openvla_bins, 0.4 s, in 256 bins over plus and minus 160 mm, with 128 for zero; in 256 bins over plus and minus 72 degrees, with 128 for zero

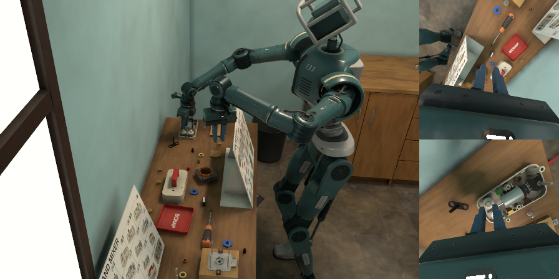R -127 -74 2235, -14 77 62, 41 -53 74, 16. L 33 -5 1609, -2 82 57, -97 13 -22, 16. Base. Camera 1275, 2 -82 -56

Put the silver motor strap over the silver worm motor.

191 112 128 126 148 139 74 128 128 128 128 128 128 38 128 128 128
